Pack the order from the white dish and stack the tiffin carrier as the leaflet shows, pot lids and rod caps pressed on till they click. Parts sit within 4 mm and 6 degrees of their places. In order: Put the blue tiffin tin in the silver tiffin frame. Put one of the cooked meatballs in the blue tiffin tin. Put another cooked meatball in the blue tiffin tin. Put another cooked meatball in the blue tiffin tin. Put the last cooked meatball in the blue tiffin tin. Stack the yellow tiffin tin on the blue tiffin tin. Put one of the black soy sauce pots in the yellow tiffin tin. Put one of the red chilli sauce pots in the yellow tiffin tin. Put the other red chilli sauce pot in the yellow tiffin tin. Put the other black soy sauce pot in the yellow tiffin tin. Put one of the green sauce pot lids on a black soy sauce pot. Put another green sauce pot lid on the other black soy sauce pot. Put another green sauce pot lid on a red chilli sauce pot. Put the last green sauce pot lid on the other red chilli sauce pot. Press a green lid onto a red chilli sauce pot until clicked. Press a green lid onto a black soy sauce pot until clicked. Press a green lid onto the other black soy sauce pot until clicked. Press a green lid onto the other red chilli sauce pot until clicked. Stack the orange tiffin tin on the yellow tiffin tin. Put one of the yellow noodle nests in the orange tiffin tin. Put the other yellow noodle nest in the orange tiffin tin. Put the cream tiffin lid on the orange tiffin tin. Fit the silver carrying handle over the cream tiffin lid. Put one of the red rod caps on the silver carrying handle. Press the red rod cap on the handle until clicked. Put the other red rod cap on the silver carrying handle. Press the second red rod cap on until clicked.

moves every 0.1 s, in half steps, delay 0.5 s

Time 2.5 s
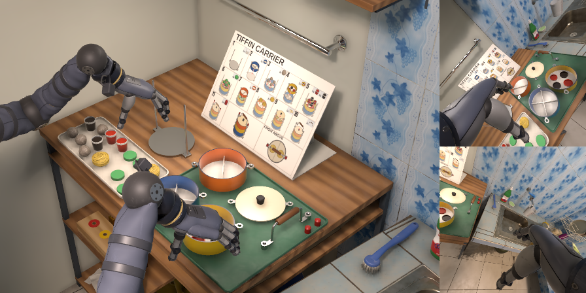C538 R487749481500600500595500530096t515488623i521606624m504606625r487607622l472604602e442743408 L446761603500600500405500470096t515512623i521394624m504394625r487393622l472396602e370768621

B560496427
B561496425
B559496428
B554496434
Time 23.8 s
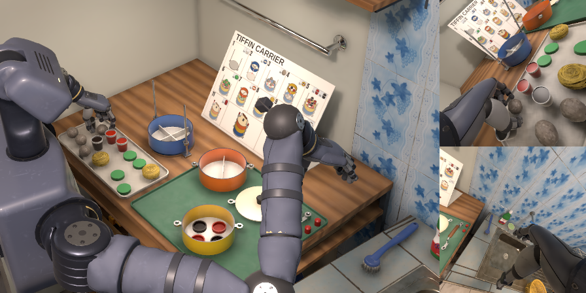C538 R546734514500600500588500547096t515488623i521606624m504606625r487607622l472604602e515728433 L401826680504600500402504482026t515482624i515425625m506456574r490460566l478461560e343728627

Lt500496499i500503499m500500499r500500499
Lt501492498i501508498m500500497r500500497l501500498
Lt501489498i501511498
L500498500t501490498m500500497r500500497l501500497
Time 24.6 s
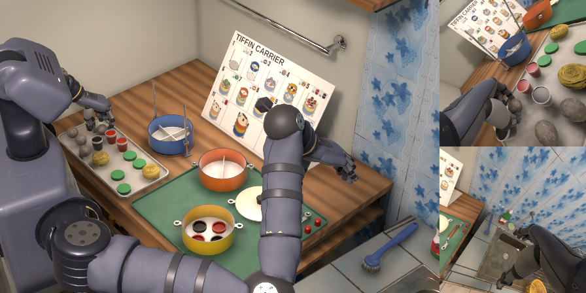C538 R546734514500600500588500547096t515488623i521606624m504606625r487607622l472604602e515728433 L401826680504600500402504482016t515475624i515430625m506456572r490460564l479461558e343728627

L583446468500514500500
L598470463500514500500t501489497m500500497r500499497l500499498
L606486459498516500500
L606490457498516500500
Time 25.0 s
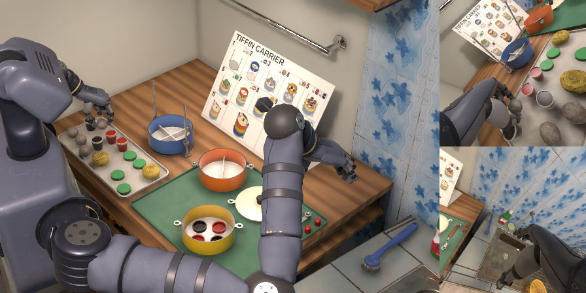C538 R546734514500600500588500547096t515488623i521606624m504606625r487607622l472604602e515728433 L401818680504600500402504483015t515474624i515431625m506456569r490460561l479461556e340726625

L604492457500514500500m500499498r499499499l500499498
L604496457500514498500
L602506459500516498500
L598522461500516500500r500498499
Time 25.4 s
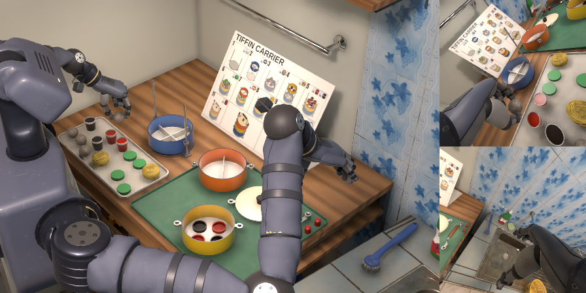C538 R546734513500600500588500547096t515488623i521606624m504606625r487607622l472604602e515728433 L419808673504600500400504493015t515474624i515431625m506456565r491459558l479460553e340725626

L573544473502512500500
L537564484500506500500e553518512
L510566496
L500552500
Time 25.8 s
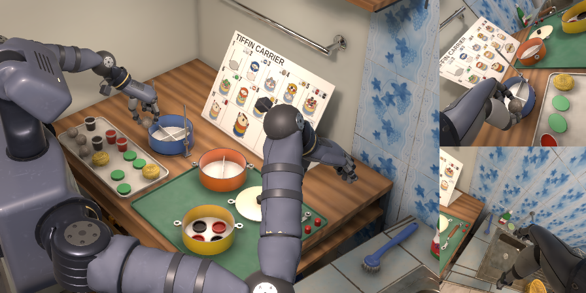C538 R546734513500600500588500547096t515488623i521606624m504606625r487607622l472604602e515728433 L442807663504600499400504504015t515474624i515431625m506455563r490458556l478459551e352728631

L498532500502500498500
hold
hold
hold
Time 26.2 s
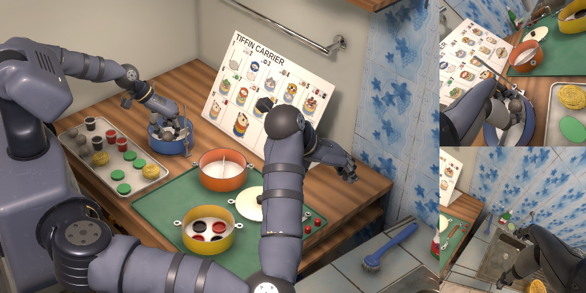C538 R546734514500600500588500547096t515488623i521606624m504606625r487607622l472604602e515727433 L455818658503600499401503512016t515474624i515431625m506455563r490457556l478459551e366732635

Lt500490498i501510498
L498500500t500496499i500504499
Lt500501500i500499500
Lt500502500i500498500
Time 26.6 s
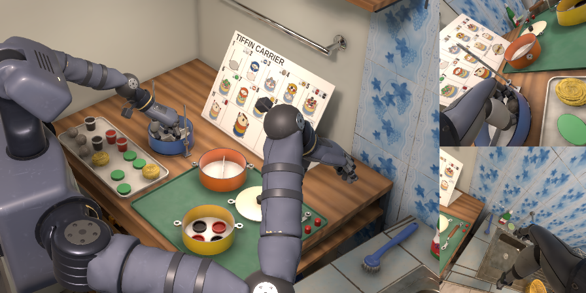C538 R546734514500600500588500547096t515488623i521606624m504606625r487607622l472604602e515727433 L455824658504600499401504512016t515474624i515431625m506455563r490457556l478459551e369735635

Lt500503500i500497500
hold
hold
Lt501501500m500501505r500502504l500500503
L500498500t501501500m500502507l500501503
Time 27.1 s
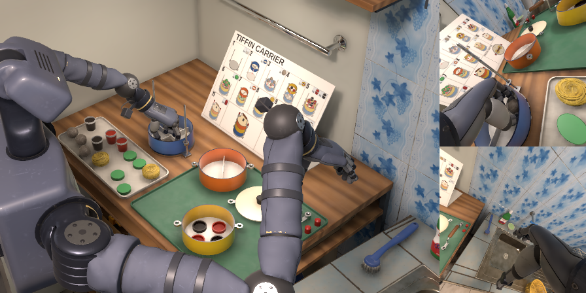C538 R546734514500600500588500547096t515488623i521606624m504606625r487607622l472604602e515727433 L454824658504600499401504512018t514476624i515430625m506455563r490457556l478459551e368735635

L500474500500498500500m500501507r500502507l501502506
L498442500500496502500m500500505
L482432501500486502500t500501500m500500502r500501504l501501504
L460442502502472502500m500500502r500500502l500500502
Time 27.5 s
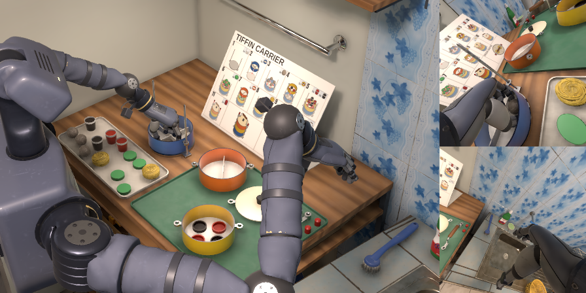C538 R546734514500600500588500547096t515488623i521606624m504606625r487607622l472604602e515727433 L454824658504600499401504512021t514478624i515427625m506455563r490457556l478459551e368735635

L442462505502464500500m500500502r500500502l500500502
L430482507502462500500
L426496509502462502500m500499502
L426502509502464502500
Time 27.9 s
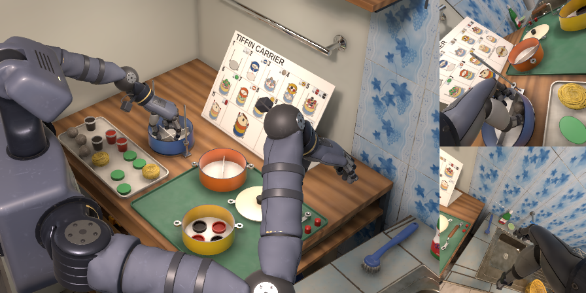C538 R546734514500600500588500547096t515488623i521606624m504606625r487607622l472604602e515727433 L454816659503600500400503509021t515478624i515427625m506457571r490460563l479461557e366732635

L424506508502464502500e442496469
Re498504502 L424508508502462502500e442500467
L424508508502462502500
L426506509502462502500
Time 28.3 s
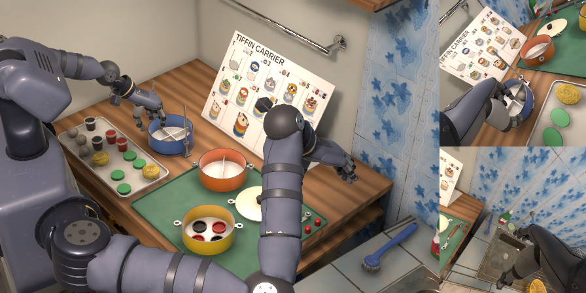C538 R546734514500600500588500547096t515488623i521606624m504606625r487607622l472604602e515727433 L441809660502600502401503483022t515479624i515427625m506457573r490460566l479461559e351727631

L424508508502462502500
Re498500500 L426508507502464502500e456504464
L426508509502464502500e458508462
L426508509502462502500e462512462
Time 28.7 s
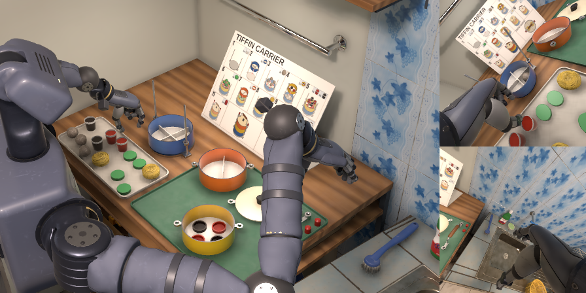C538 R546734513500600500588500547096t515488623i521606624m504606625r487607622l472604602e515728433 L425810662500600505410502457022t515479624i515427625m506456574r490460566l479461559e338726624

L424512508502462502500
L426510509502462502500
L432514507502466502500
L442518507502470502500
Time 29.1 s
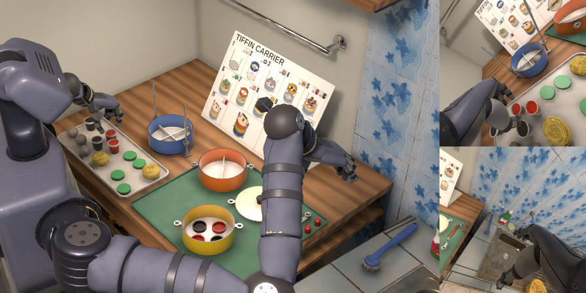C538 R546734514500600500588500547096t515488623i521606624m504606625r487607622l472604602e515728433 L409812664498600506425502434022t515479624i515427625m506456574r490460566l479461559e328725617

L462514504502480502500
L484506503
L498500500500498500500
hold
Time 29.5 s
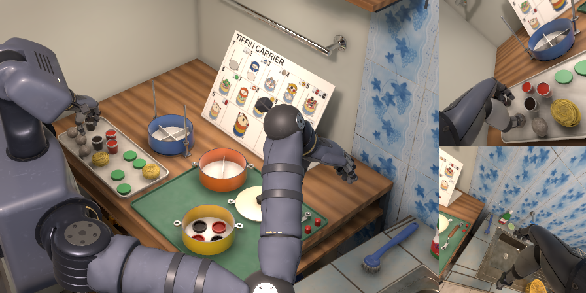C538 R546734514500600500588500547096t515488623i521606624m504606625r487607622l472604602e515728433 L393814666495600506446503416022t515479624i515427625m506456574r490460566l479461559e320728609

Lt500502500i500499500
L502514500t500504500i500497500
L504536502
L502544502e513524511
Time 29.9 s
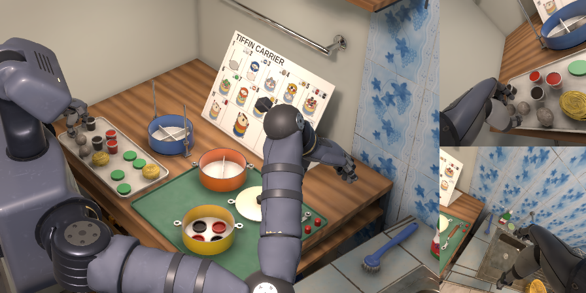C538 R546734514500600500588500547096t515488623i521606624m504606625r487607622l472604602e515728433 L386816667494600507456503410022t515479624i515427625m506456574r490460566l479461559e318730605

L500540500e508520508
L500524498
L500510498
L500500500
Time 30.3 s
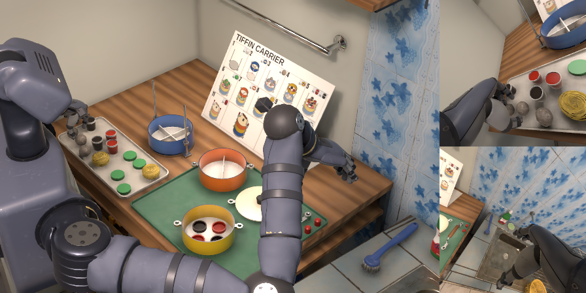C538 R546734513500600500588500547096t515488623i521606624m504606625r487607622l472604602e515728433 L386818667494600507456503410026t515482624i515425626m506456574r490460566l479461559e318730606

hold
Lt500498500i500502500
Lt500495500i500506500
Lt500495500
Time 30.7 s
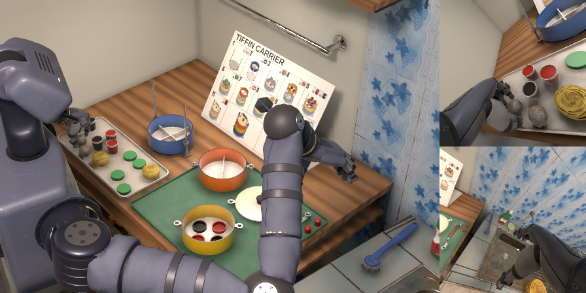C538 R546734514500600500588500547096t515488623i521606624m504606625r487607622l472604602e515728433 L386826667494600507456503410028t515483624i515424626m506456574r490460566l479461559e320734608

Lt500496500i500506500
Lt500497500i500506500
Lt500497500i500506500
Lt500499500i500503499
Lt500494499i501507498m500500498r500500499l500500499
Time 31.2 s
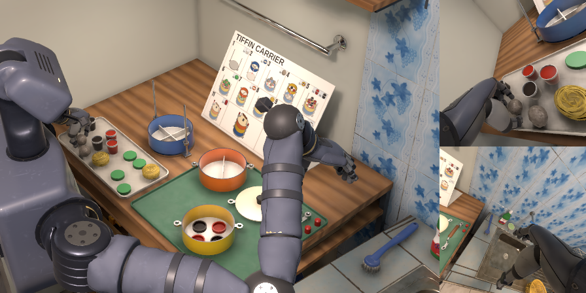C538 R546734514500600500588500547096t515488623i521606624m504606625r487607622l472604602e515728433 L386826667494600507456503410024t515481624i515426626m506456574r490460566l479461559e320734608

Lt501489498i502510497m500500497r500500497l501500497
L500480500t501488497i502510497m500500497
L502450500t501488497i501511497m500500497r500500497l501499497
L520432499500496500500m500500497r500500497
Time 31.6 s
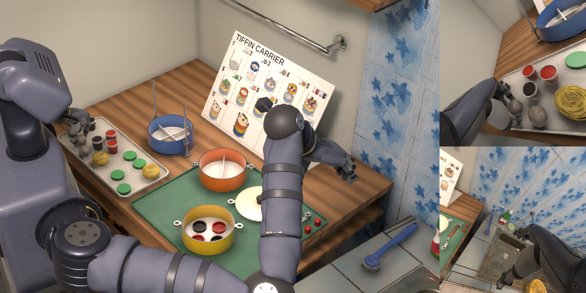C538 R546734514500600500588500547096t515488623i521606624m504606625r487607622l472604602e515728433 L386825667494600507456503410019t515478624i515432626m506456574r490460566l479461559e320734608

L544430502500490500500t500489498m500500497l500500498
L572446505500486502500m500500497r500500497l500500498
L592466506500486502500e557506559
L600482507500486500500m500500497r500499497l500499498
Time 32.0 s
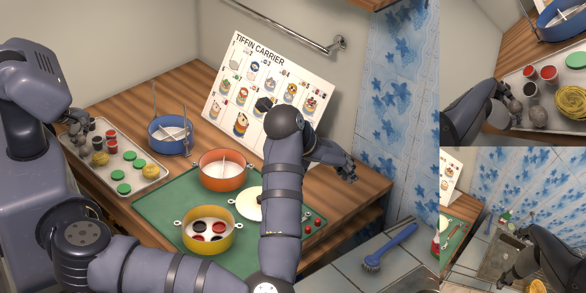C538 R546734514500600500588500547096t515488623i521606624m504606625r487607622l472604602e515728433 L386824667494600507456503410017t515477624i516433625m506456572r490460563l479461557e320733608

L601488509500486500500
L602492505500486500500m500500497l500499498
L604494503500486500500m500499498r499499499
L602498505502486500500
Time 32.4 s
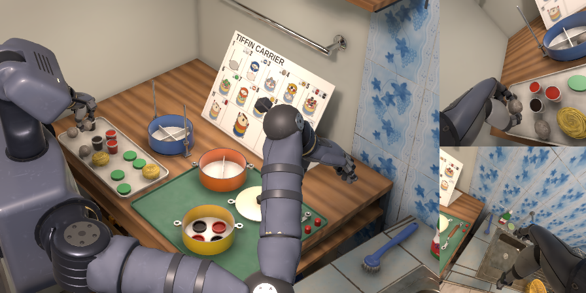C538 R546734513500600500588500547096t515488623i521606624m504606625r487607622l472604602e515728433 L395810667493600506462503407016t515476624i515433625m507456568r490460560l479460554e322730610

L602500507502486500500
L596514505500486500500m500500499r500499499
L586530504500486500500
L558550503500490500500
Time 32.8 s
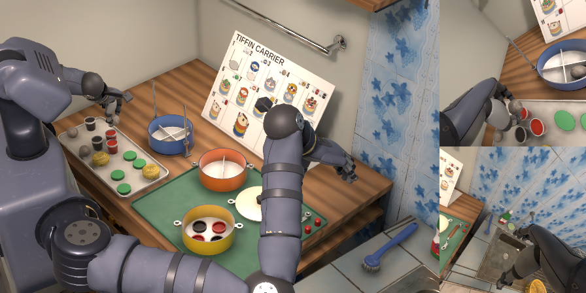C538 R546734514500600500588500547096t515488623i521606624m504606625r487607622l472604602e515728433 L417808669492600506472503404016t515476624i515433625m507456565r490459557l479459552e340728626

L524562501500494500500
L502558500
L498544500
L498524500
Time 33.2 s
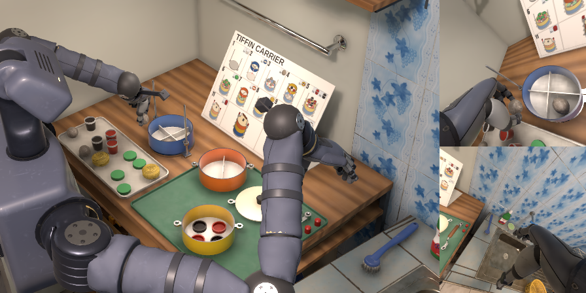C538 R546734514500600500588500547096t515488623i521606624m504606625r487607622l472604602e515728433 L438808670492600505482504402017t515476624i515433625m507455563r490458556l478459551e366725636

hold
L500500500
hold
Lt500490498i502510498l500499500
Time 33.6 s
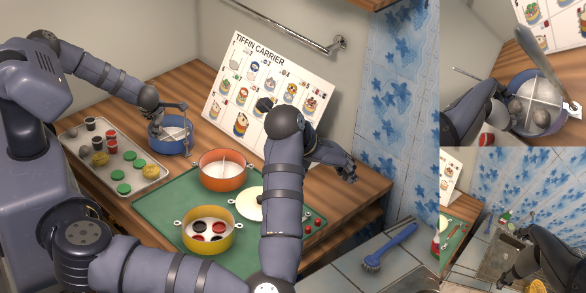C538 R546734514500600500588500547096t515488623i521606624m504606625r487607622l472604602e515728433 L446820670491600504488503401017t515476624i515433625m507455562r490458556l478459551e380728637

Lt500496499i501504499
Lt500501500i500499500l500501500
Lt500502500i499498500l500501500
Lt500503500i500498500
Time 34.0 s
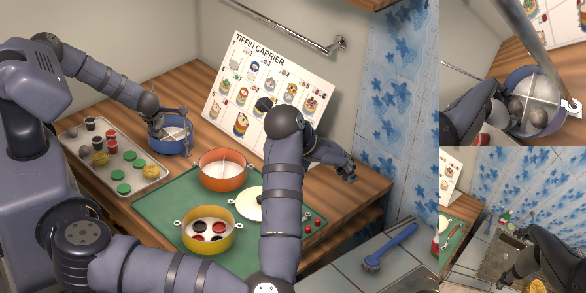C538 R546734513500600500588500547096t515488623i521606624m504606625r487607622l472604602e515728433 L446824670491600505488504401017t515476624i515433625m507455562r490458556l478459551e381729637

Lt500502500
hold
L500476500
L498442498500498498500
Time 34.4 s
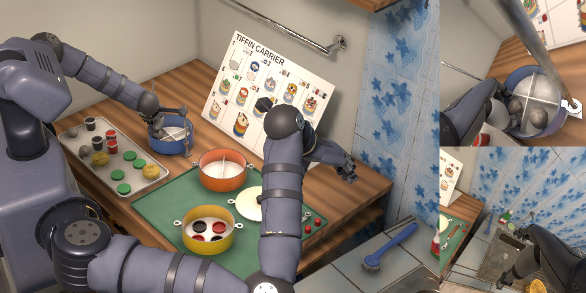C538 R546734514500600500588500547096t515488623i521606624m504606625r487607622l472604602e515728433 L446824670491600505488504401019t515478624i515431625m507455562r490457556l478459551e381729637

L476430491500490496500t500499500i500498500m500501504r500502502l501501502
L441440481502482494500m500502507r500502506l501502505
L417466474502476492500i500498500m500502507l501501505
L405490472502476492500m500500506
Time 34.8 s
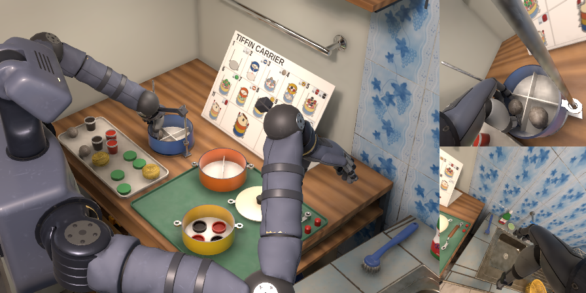C538 R546734514500600500588500547096t515488623i521606624m504606625r487607622l472604602e515728433 L446823670491600505488503401022t515479624i515430625m507455562r490457556l478459551e381729637

L401506471500476492500m500499505r500500502l500500502
L400512469500474492500t500501500r500500502l500500502
L402512469502474492500r500500502
L402514469502476492500r500500502l500500502
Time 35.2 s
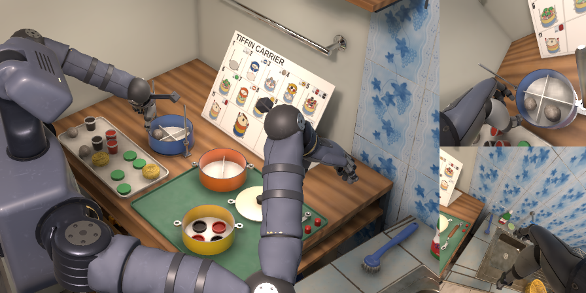C538 R546734513500600500588500547096t515488623i521606624m504606625r487607622l472604602e515728433 L438810668495600505497505400021t515479624i515428625m507457568r490460560l478461555e370726636

L404516468500476492500r500500502
L408516470500478492500r500500502l501500501
L423518476500480494500e444500459
L439520481500484496500
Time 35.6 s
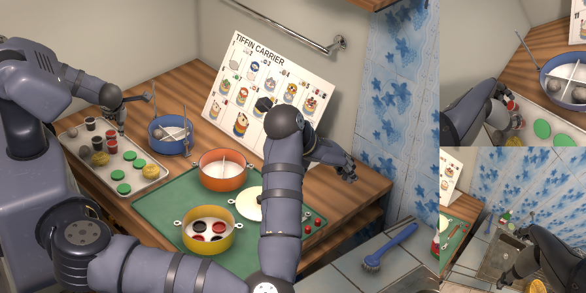C538 R546734514500600500588500547096t515488623i521606624m504606625r487607622l472604602e515728433 L417811661500600505516505401022t515479624i515427625m507456574r490460563l478461558e351727631

L465514490500490498500
L486506497
L498500500500500500500
hold
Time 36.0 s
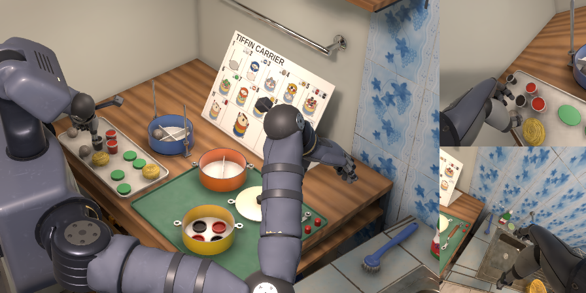C538 R546734514500600500588500547096t515488623i521606624m504606625r487607622l472604602e515728433 L397814655506600506532504405022t515479624i515427625m507456574r490460566l479461559e335726622

Lt500502500i500497500
L502514500t500503500i500496500
L502536500i500497500e529494527
L502544500e537494530
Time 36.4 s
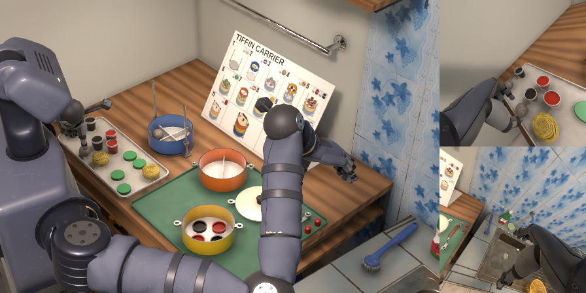C538 R546734514500600500588500547096t515488623i521606624m504606625r487607622l472604602e515728433 L391817653507600507538504408022t515479624i515427625m507456574r490460566l479461559e330726618

L502538500e533500524
L500522500e521502515
L500508498
hold
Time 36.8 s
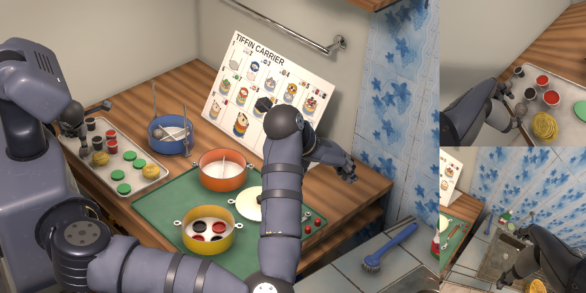C538 R546734513500600500588500547096t515488623i521606624m504606625r487607622l472604602e515728433 L391819653507600507538504408026t515481624i515424625m507456574r490460566l479461559e331726619

L500500500
Lt500498500i500501500
Lt500495500i500505500
hold
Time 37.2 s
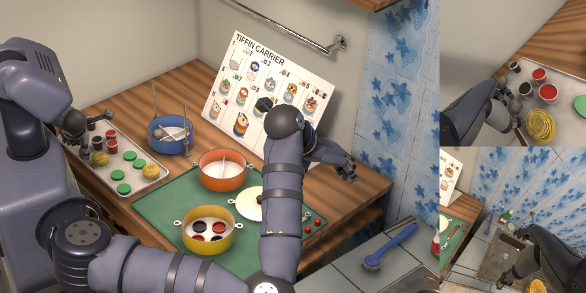C538 R546734514500600500588500547096t515488623i521606624m504606625r487607622l472604602e515728433 L391826653507600507538504408027t515482624i515424625m507456574r490460566l479461559e337726624

Lt500496500i500505500
Lt500497500i500504500
Lt500497500i500504500
Lt500500501i500499500
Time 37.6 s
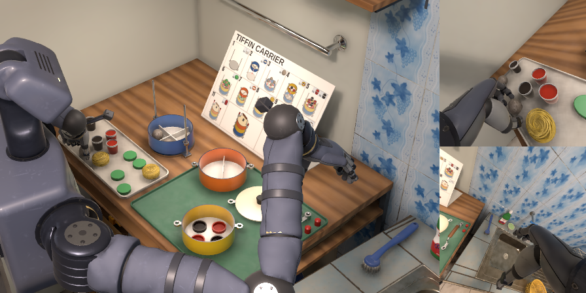C538 R546734514500600500588500547096t515488623i521606624m504606625r487607622l472604602e515728433 L391826653507600507538504408026t515481624i515424625m507456574r490460566l479461559e337726624

Lt500497499i500504499r500500499
Lt501493498i501508498m500500497r500500497l500500498
Lt501490497i502511497
L500498500i501510498m500500497r500500497l501500497
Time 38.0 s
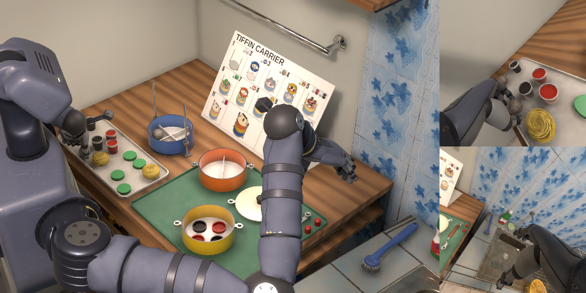C538 R546734514500600500588500547096t515488623i521606624m504606625r487607622l472604602e515728433 L391826653507600507538504408018t515477624i515430625m507456574r490460566l479461559e338726624

L500476500t501490498i501510498m500500497r500500497
L500446500m500500497r500500497l501500498
L522430503500506500500m500500497r500500497l500500498
L551430510500514500500m500500497l500500498
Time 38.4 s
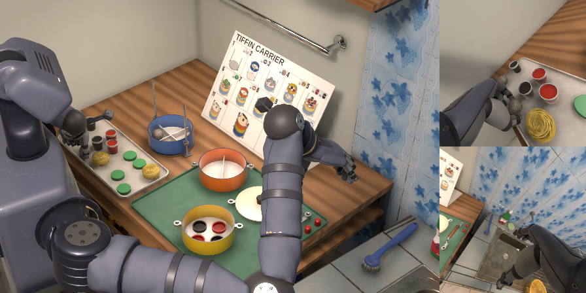C538 R546734514500600500588500547096t515488623i521606624m504606625r487607622l472604602e515728433 L391826653507600507538504408016t515476624i515431625m507456572r490460564l479461558e337726624

L579448516500518500500m500500497r500499497l500500498
L597470519500520500500
L605486521500520500500m500500497r500499498l500499498
L607492523500518500500
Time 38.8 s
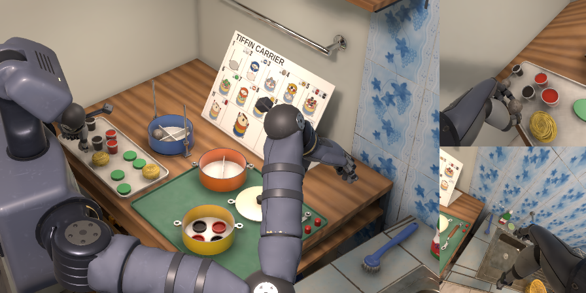C538 R546734514500600500588500547096t515488623i521606624m504606625r487607622l472604602e515728433 L392818653507600507538504408016t515475624i515432625m507456568r490460561l479461555e334725621

L607494521500518500500
L605494519500518500500m500499499r499499499l500499499
L605494519502520498500
L607494521502520498500e581506524
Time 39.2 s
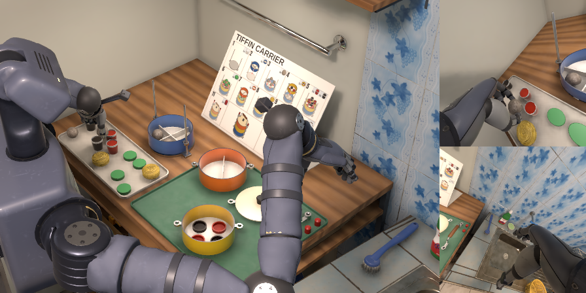C538 R546734514500600500588500547096t515488623i521606624m504606625r487607622l472604602e515728433 L409809657507600506525504403016t515475624i515432625m507456565r490459558l479460553e338725624

L605496521500518500500e583502520
L605498521500518500500e587500516
L601512519500520500500e587506510
L595526520502520500500
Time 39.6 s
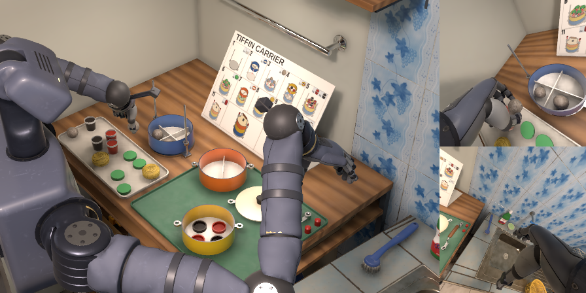C538 R546734514500600500588500547096t515488623i521606624m504606625r487607622l472604602e515728433 L432808661508600504511503401016t515475624i515432625m507455563r490458556l478459551e355728632

L565548513500514498500
L530564505500508498500
L504562502
L496550500
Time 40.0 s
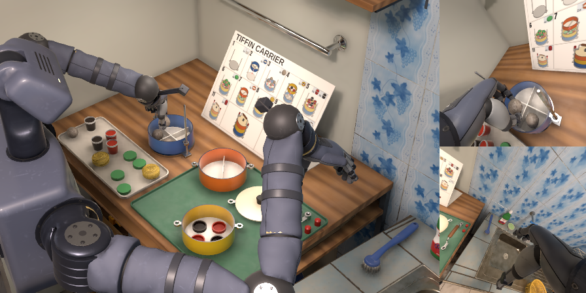C538 R546734514500600500588500547096t515488623i521606624m504606625r487607622l472604602e515728433 L455807665508600503497503400016t515475624i515432625m507455562r490458556l478459551e373729637

L498530500
hold
hold
hold
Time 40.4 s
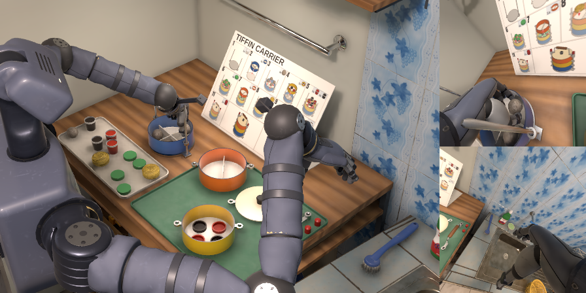C538 R546734514500600500588500547096t515488623i521606624m504606625r487607622l472604602e515728434 L467818667509600502488503401016t515475624i515432625m507455562r490458556l478459551e387733637

hold
hold
Lt500494499i501506499r500499500
Lt500499500i500501500r500499500
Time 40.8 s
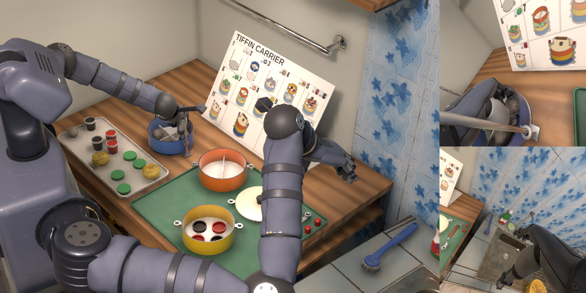C538 R546734514500600500588500547096t515488623i521606624m504606625r487607622l472604602e515728434 L467824667509600502488503401016t515475624i515432625m507455562r490458556l478459551e389737636

Lt500501500i500499500r500501500
Lt500502500i500498500r500501500
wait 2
L498490500
L498454500502502502500i500499500m500501503r500501502l500501501
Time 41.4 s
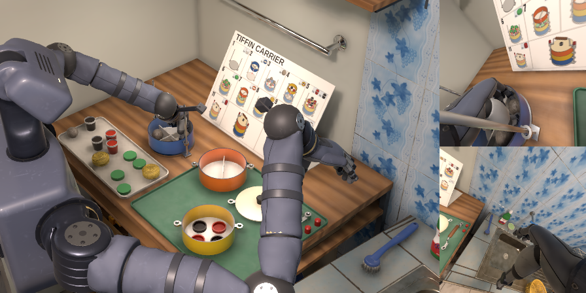C538 R546734514500600500588500547096t515488623i521606624m504606625r487607622l472604602e515728433 L467824667509600502488503401018t515476624i515431625m507455562r490457556l478459551e389737636

L486428501502508504500m500501504l500501502
L450430502504516508500t500501500i500499500m500501506r500502503l501502503e432464503
L414452506507522512500i500499500m499500506r500500505l501501504e410466498
L396480509507526514500m499500506r500500504
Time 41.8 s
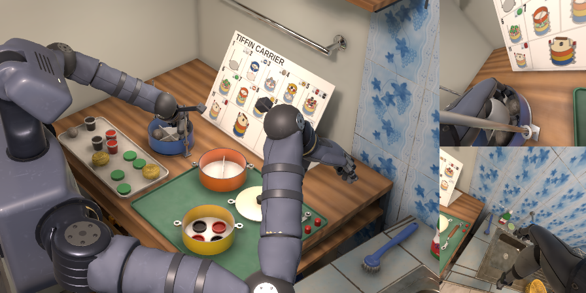C538 R546734514500600500588500547096t515488623i521606624m504606625r487607622l472604602e515728434 L467823667509600502488503401020t515478624i515430625m507455562r490458556l478459551e389737636

L390500509507526514500i500499500m500500505l500500502
L388508509507526514500m500500502r500500502l500500502
L390508507507524516500m500500502r500500502
L390510507507524516500t500501500r500500502l501500502
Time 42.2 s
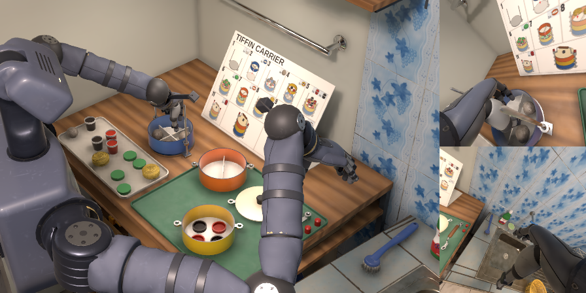C538 R546734513500600500588500547096t515488623i521606624m504606625r487607622l472604602e515728433 L460810668505600505480506402020t515478624i515428625m507457568r490460559l478461554e381731637

L390510509507526514500r500500502
L388510509507526514500r500500502l500500502
L388508509507526514500l500500501
L388510509507524514500e423488448
